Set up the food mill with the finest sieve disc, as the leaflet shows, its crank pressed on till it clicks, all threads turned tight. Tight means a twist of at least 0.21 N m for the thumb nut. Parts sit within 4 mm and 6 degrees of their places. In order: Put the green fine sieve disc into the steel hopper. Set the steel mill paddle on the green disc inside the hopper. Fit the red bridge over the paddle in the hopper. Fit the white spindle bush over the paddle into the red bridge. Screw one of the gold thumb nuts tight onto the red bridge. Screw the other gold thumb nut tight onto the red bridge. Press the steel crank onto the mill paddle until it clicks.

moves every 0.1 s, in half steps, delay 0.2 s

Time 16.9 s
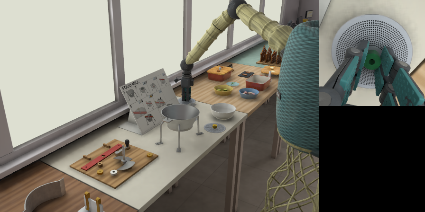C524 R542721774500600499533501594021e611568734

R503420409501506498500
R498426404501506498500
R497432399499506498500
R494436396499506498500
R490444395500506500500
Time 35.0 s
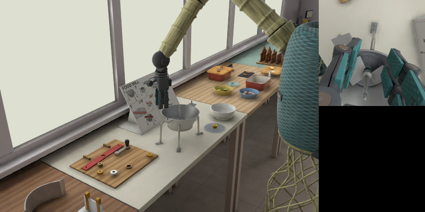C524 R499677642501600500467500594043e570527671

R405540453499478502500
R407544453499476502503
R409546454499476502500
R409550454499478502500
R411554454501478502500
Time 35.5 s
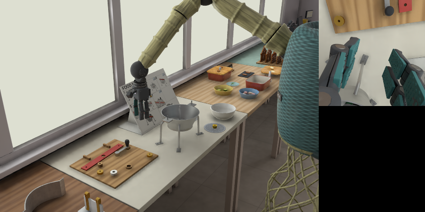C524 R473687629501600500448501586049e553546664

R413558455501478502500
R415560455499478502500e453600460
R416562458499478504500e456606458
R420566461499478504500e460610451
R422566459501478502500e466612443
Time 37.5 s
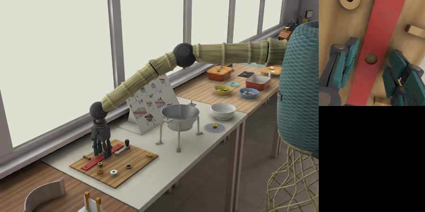C524 R427728605500600500417500556049e529611633

hold
hold
hold
R500474500
R502446501
R504412501
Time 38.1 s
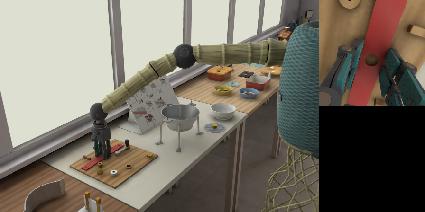C524 R428729605500600500417500556036e529612633

R512398503
R517390507e513408537
R526396511
R538402519
R551408525
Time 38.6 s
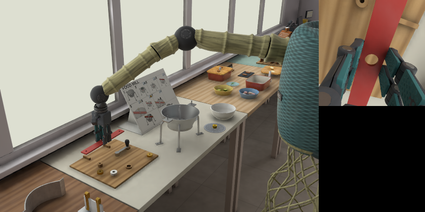C524 R430705607499600500417499556036e531592639

R564420530499502498500
R575430536
R582444542
R588454543e554422565
R593466545e554432565
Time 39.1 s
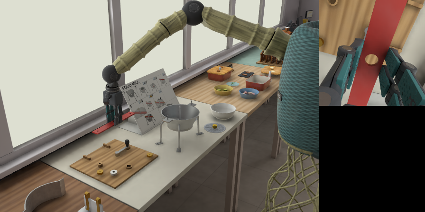C524 R444685614499600500417500556036e540565653

R595472547501502498500e556436559
R595478547e557442555
R595484547e558448554
R597488548e556452551
R597492548e557456549
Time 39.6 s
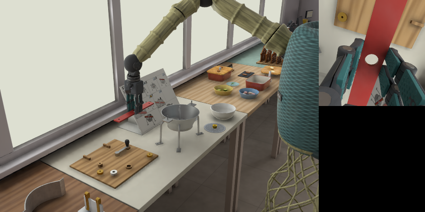C524 R468676626499600500418499557036e555546669

R597496546e557462547
R597498548501502498500e560464546
R597498548e559466541
R597500548e559470541
R595504547
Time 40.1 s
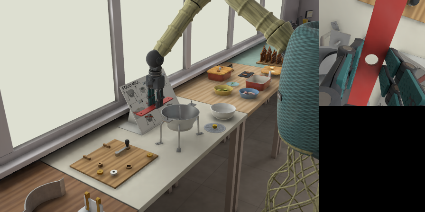C524 R496674640499600500418500558036e571534682

R591506544
R580508539
R567508533e541488526
R549508524
R533508515
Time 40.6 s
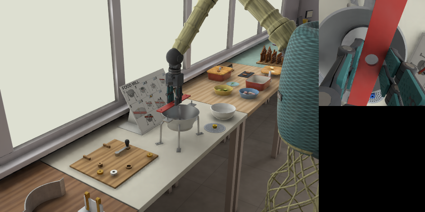C524 R517676651499600500418500558036e586526691

R517504507
R506500502
R500498500500502500500
hold
R500502500
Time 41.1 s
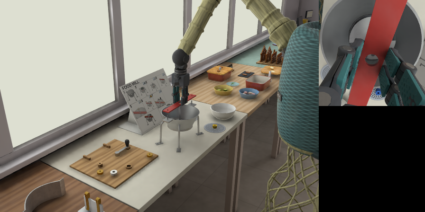C524 R525677655500600500418500558036e590525694

R498514499
R499528498
R499530498
R501524498
R501520498
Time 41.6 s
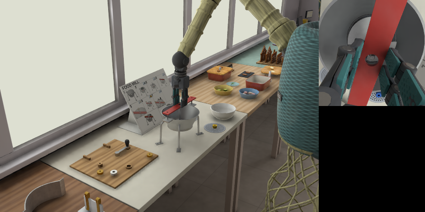C524 R525682655500600500419500559036e588527693

R501522498
R500528500e475516493
R500530500
R498522499
hold
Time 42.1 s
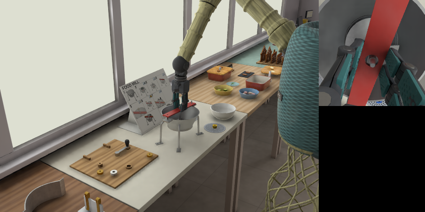C524 R525687655500600500419500558036e584530693

R500500500
hold
R500500500498500501516
hold
R501498498
